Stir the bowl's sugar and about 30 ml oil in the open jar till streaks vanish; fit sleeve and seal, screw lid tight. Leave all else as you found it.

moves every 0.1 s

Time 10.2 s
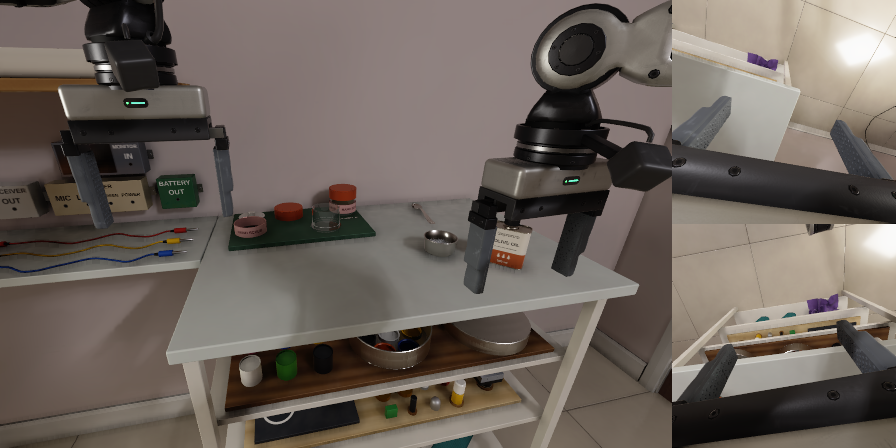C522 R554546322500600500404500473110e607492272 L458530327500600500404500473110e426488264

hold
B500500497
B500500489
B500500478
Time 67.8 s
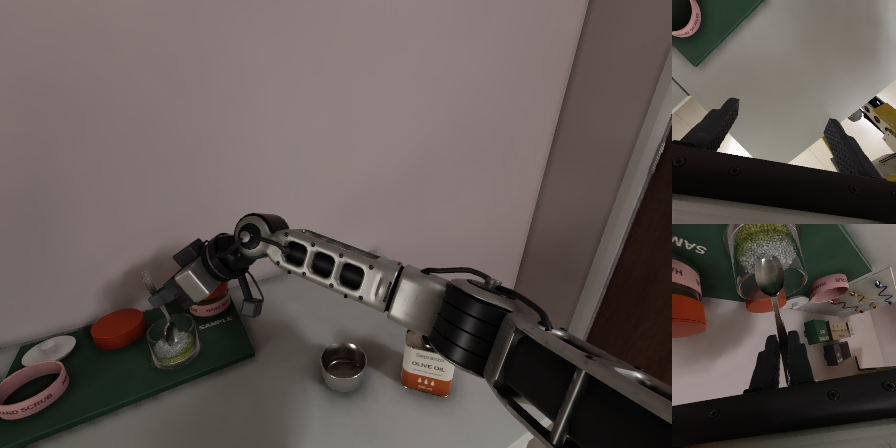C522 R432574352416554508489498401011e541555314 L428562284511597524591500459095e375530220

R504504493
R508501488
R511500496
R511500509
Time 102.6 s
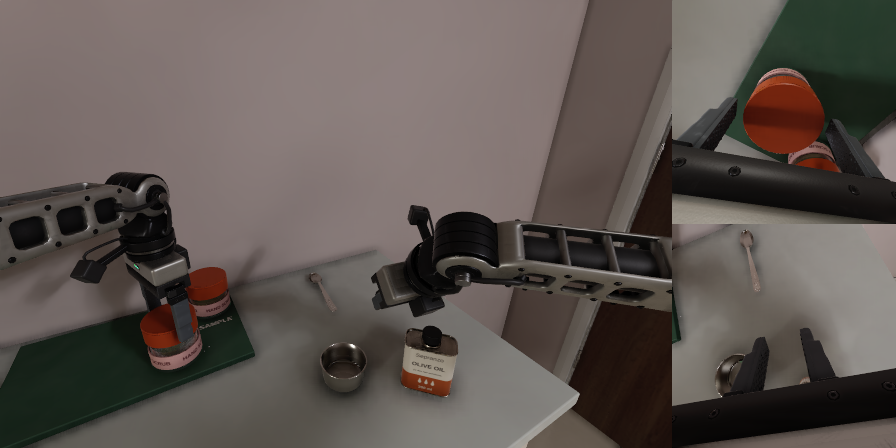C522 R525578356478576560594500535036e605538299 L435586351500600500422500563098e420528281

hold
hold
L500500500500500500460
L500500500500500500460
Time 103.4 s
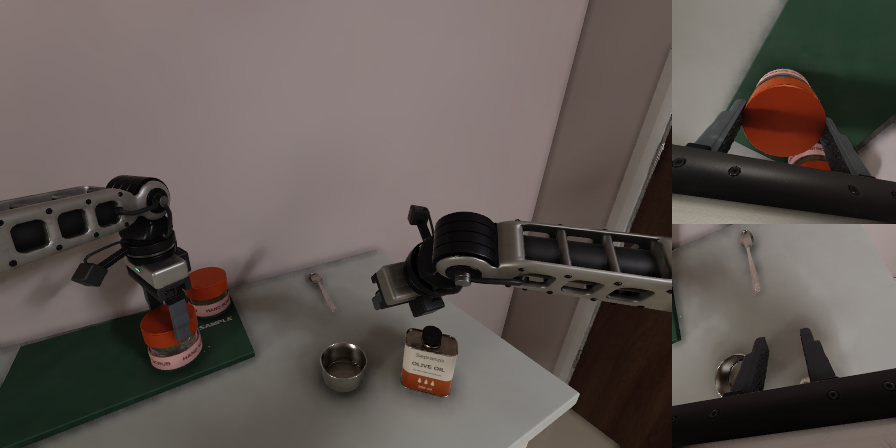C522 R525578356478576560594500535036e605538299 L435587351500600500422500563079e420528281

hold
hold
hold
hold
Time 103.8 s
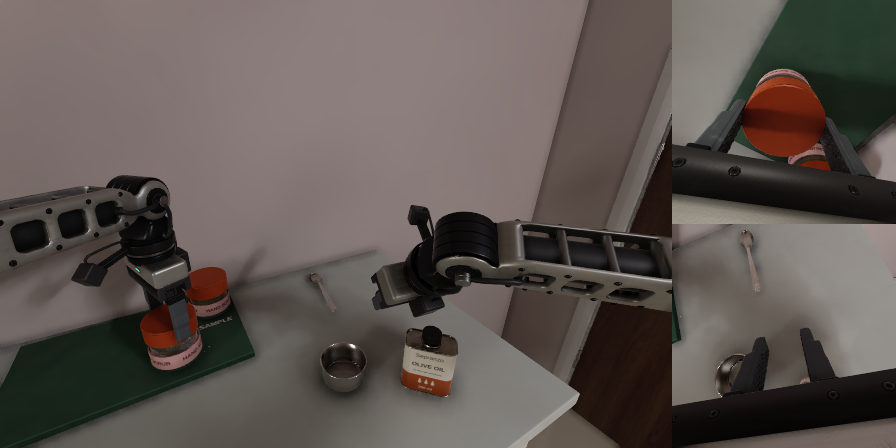C522 R525578356478576560594500535036e605538299 L435587351500600500422500563079e420528281

R492502500500496501500
R481504499499491501500
R467507498499484502500
R454510498499479504500
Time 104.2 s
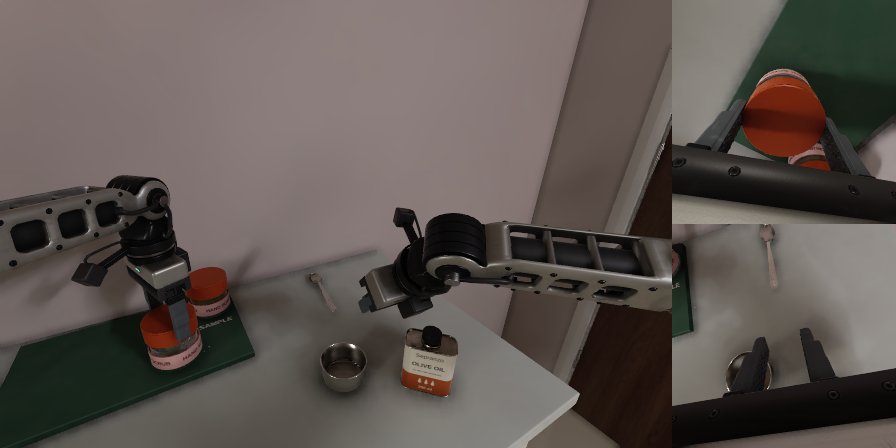C522 R517580356468576556588502547036e603539301 L435587351500600500422500563079e420528281

R447511498500476506500e480505515
R445510497501474507500 Le500498499
R445510497503474507500
R445511497504475508540
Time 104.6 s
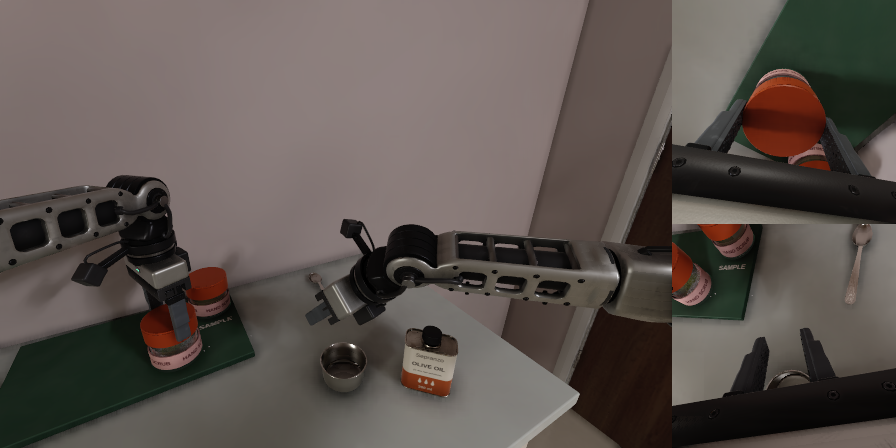C522 R493585355443572540564508576036e592542308 L435587351500600500422500563079e420528281

R445511496504475509540
R446509496505475510540
R446509497506476511522
R446510497507477512500
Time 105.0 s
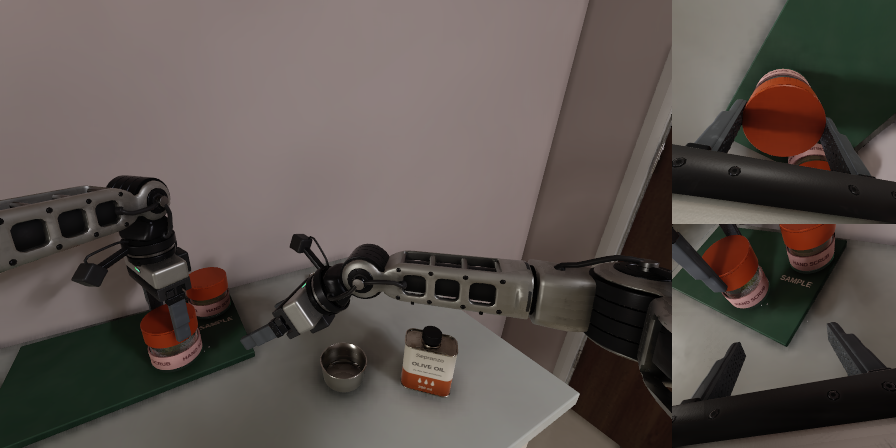C522 R469589354422560519530509595098e578551313 L435587351500600500422500563079e420528281

R448509496507478512500
R453508496507480512500
R465506497506485510500
R477504498504491507500
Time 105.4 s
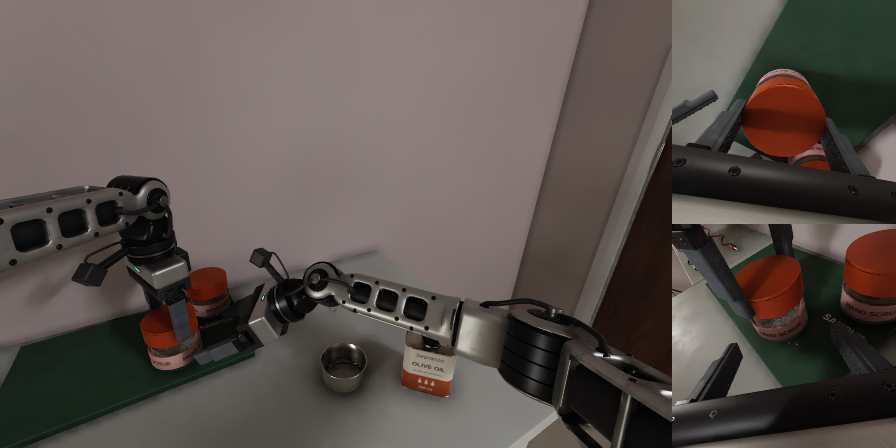C522 R449592352411545500501502600098e559565313 L435587351500600500422500563079e420528281

R489502499502496503500
hold
hold
R495502500
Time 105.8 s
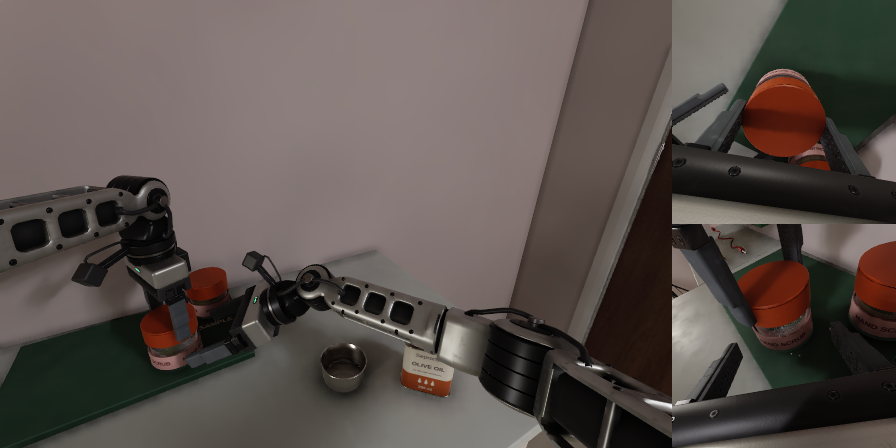C522 R446593352409542497497500600098e555567312 L435587351500600500422500563079e420528281

R488505500
R480509499
R475512499
R476512499
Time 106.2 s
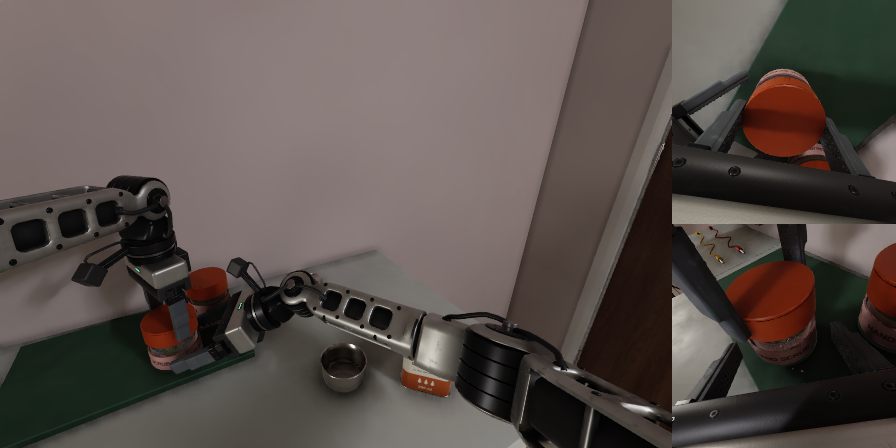C522 R438596352409542497497500600098e546568311 L435587351500600500422500563079e420528281

R481509500
R488505500
R495502500
R499501501
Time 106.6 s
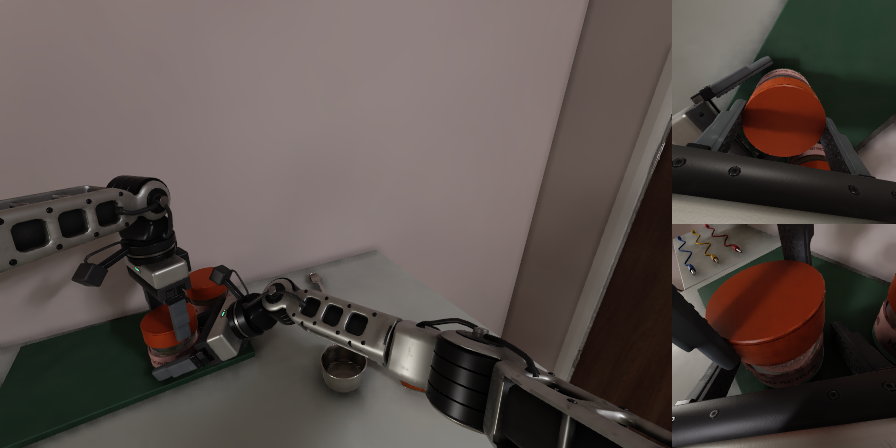C522 R433599352409542497497500600098e540568309 L435587351500600500422500563079e420528281

hold
hold
R500500500500499500460
R499500500500499500460
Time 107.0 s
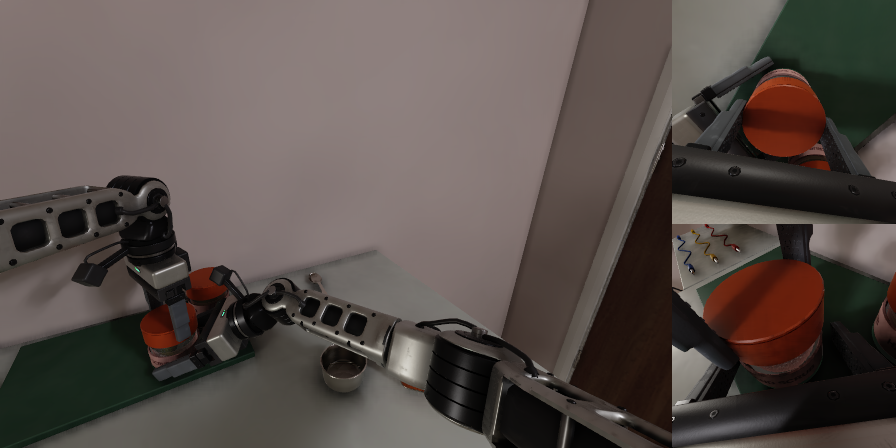C522 R433599352409542497497500600096e539568309 L435587351500600500422500563079e420528281

R499499500500500500460
R500499501501501500490
R500499501501501500490
R500499500500500500490
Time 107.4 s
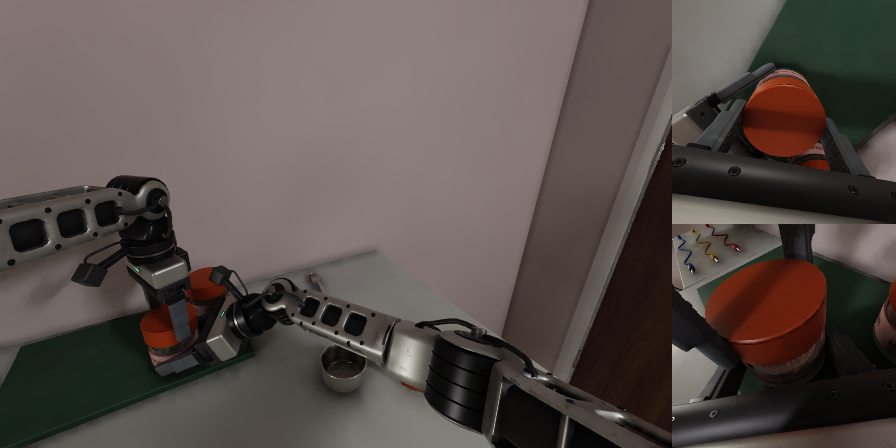C522 R433599352410542497497500600079e539568309 L435587352499600501422499563079e420528281

hold
hold
L500500499500500500500
hold
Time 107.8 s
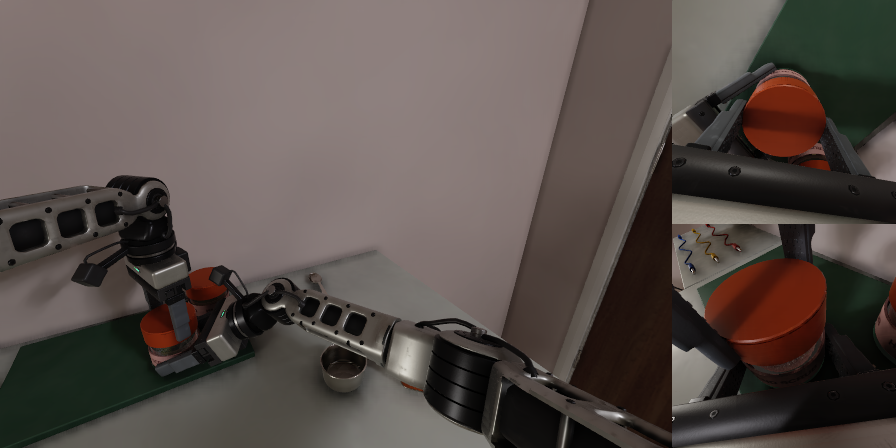C522 R433599351410543497497500600079e539568309 L435587351500600500422499563079e420527281

hold
hold
hold
L500500499500516500500
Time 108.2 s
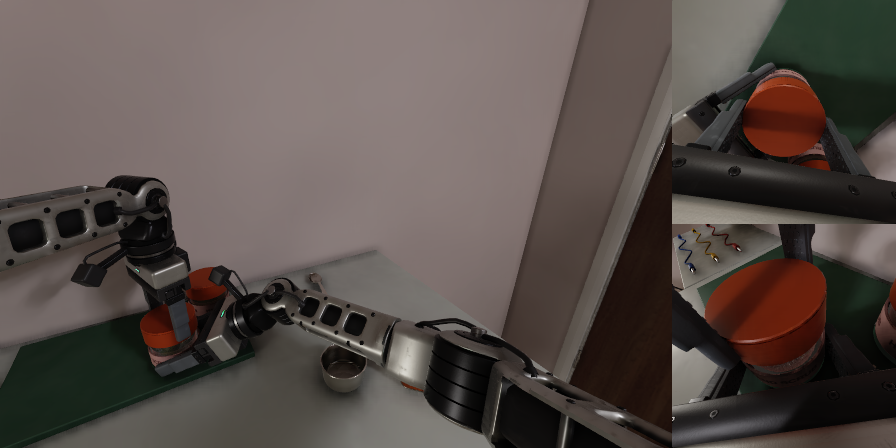C522 R433599351410543497497500600079e539568309 L435587351500600500422499563079e420527281

L500501499500534500500
R500500501 L500501499499546500500
L500501500499552500500
L500501499499555500500
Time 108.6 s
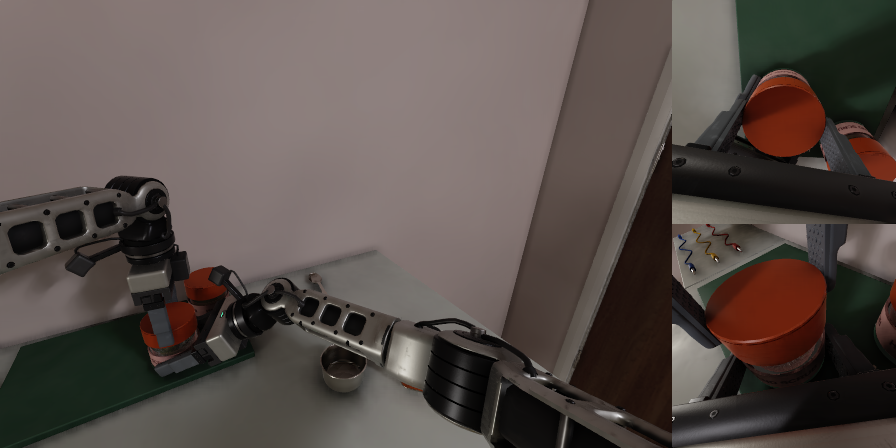C522 R432599351410543497496501600079e539568309 L434587352500600500475499597079e419528281

L501501499500556500500
L501501499500556500500
L500501499499556500500
L500501499499556500500
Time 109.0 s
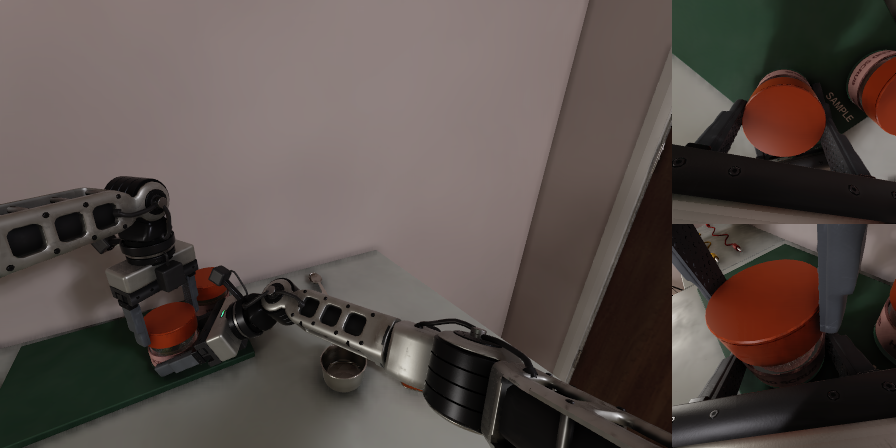C522 R432599352410542497497500600079e539568309 L435587352500600501555500583079e419530281

L500501499499556500500
L500501499499556500500
L500501499499556500500
L500501499499556501500
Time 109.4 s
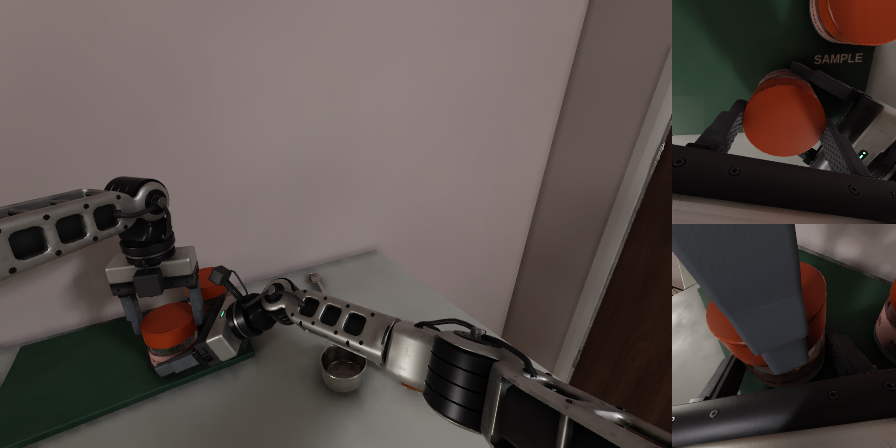C522 R432599352410542497496501600079e539568309 L435587352500600501599500514079e419531281

L500501499499556501500
L500501499499556500500
L500501499499556500500
L500501499500556500500
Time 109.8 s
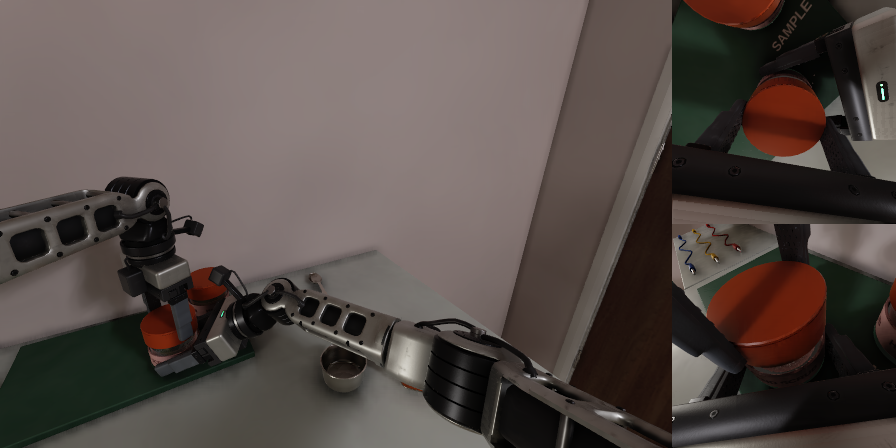C522 R432599352410542497497500600079e539568309 L435587352500600500576500435079e419531281

L500501499500556500500
L500501499499556501500
L500501499499556501500
L500501499499556500500
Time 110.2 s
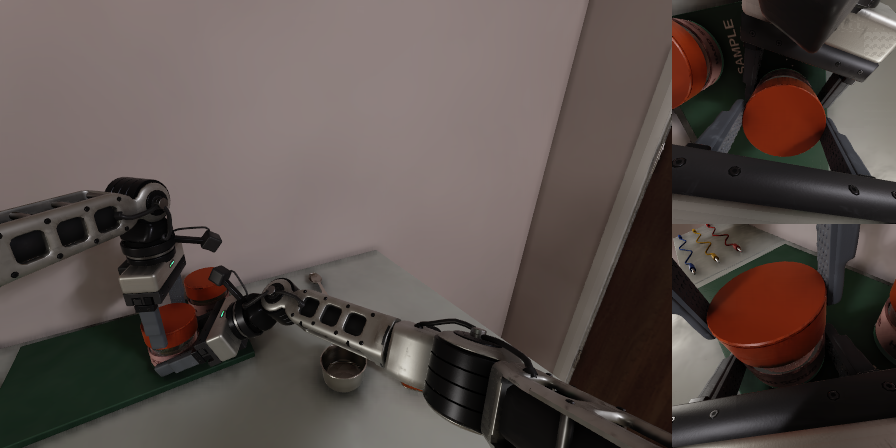C522 R432599351409542497496500600079e539568309 L435587351499600501502501400079e419532281

L500501499499556500500
L500501499500556500500
L500501499500556500500
L500501500499556500500
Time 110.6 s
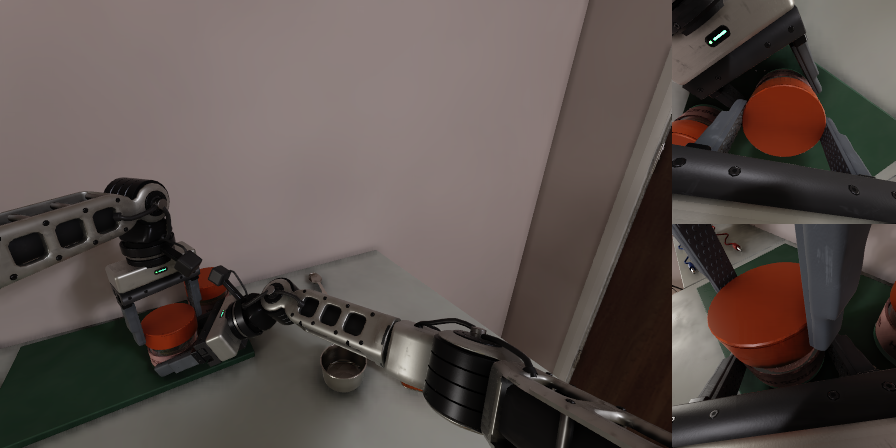C522 R432599352410543497496500600079e539568309 L435587351500600501426500432079e418533281

L500501500499555500500
L500501499500549500500
L500501499500540500500
L500501499500523500500
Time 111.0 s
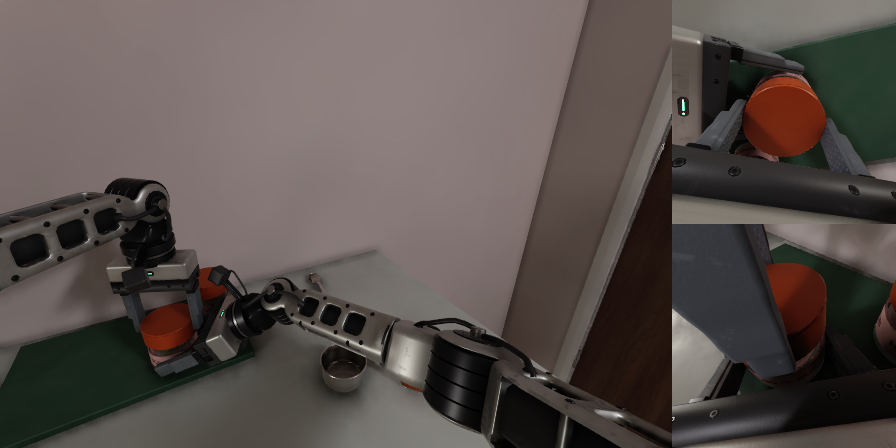C522 R432599352410543497496500600079e539568309 L435588351500600501400500498079e418533281

L500501500500508500500
hold
hold
L500501499500500500510
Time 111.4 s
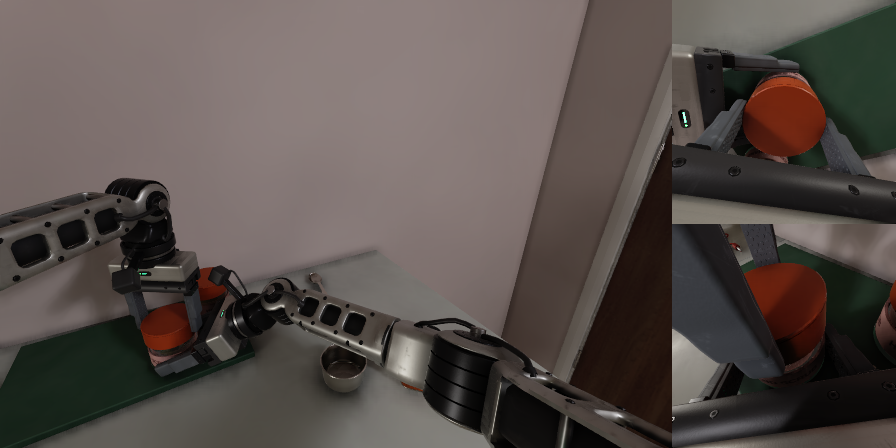C522 R432599352410543497496500600079e539568309 L434588352499600501400499506079e418533281

L500501499500500500509
hold
hold
L500499501500497500500
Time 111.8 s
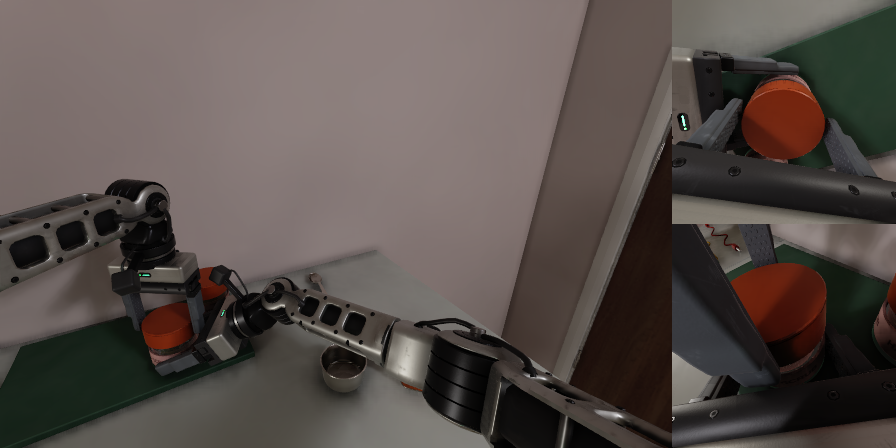C522 R433599352410543497497500600079e539568309 L435588351499600500400499506088e418533281

L500499501500483500500
L501499500500468500500e502495501
L500499500500455500500
L500499500500447500500
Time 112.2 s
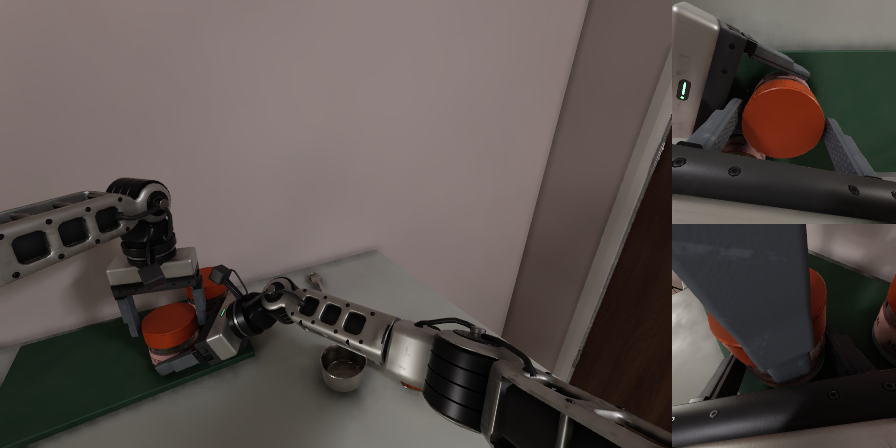C522 R432599352410543497497500600079e539568309 L435587351499600500407499463088e419532281

L500500500501444500500
L500500500501443500500
L500499500500443500500
L500499500500444499500
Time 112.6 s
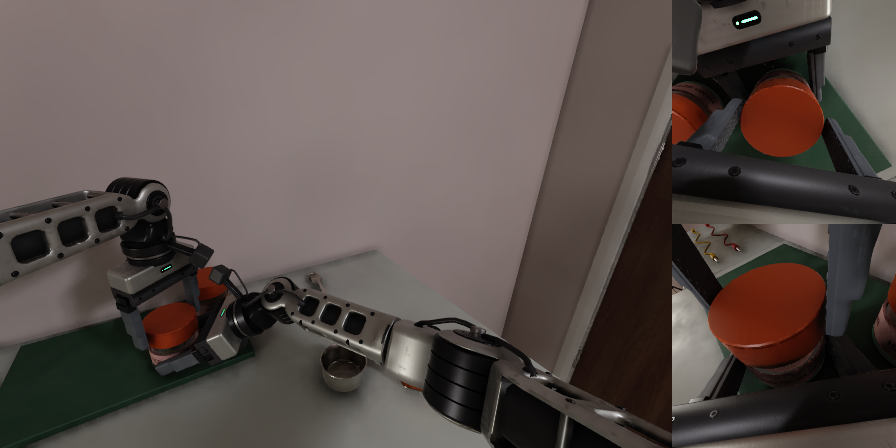C522 R433599352410543497497500600079e539568309 L435587351499600500467500406088e419532281

L500499500501444500500
L499499500501443500500
L500500500500443500500
L500500500500443500500
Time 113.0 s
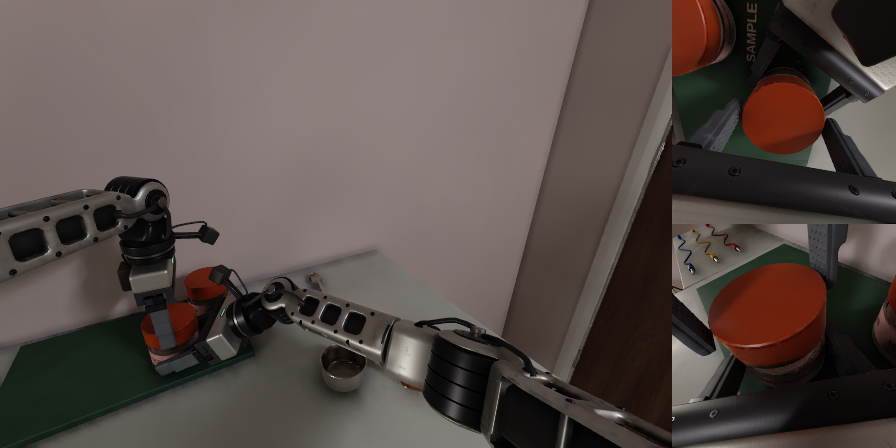C522 R433599352410543497497500600079e539568309 L434587351499600500550500413088e419531281

L501500500500444500500
L500499499500444500500
L500499499500443500500
L500499500501443500500
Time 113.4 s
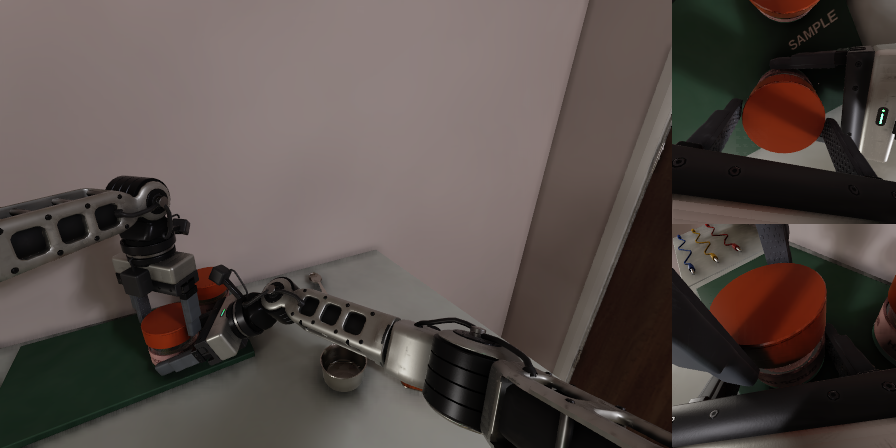C522 R432599352410543497497500600079e539568309 L435587351499600500598500481088e419531281

L500500501501444500500
L500500500500444500500e502495500
L500499500500443500500
L500499500501444500500
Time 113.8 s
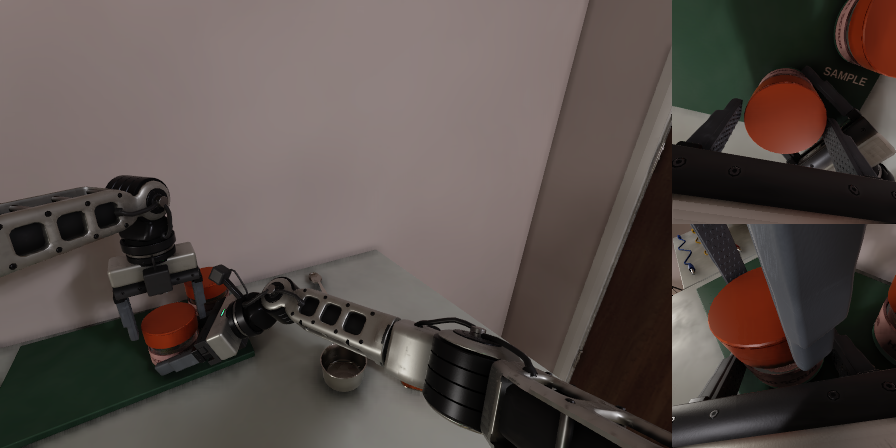C522 R432599352410543497497500600079e539568309 L435587351499600500579500562088e419529281

L500500500500451500500
L500500500500460500460
L500500500500477500460
L500500499500492500460
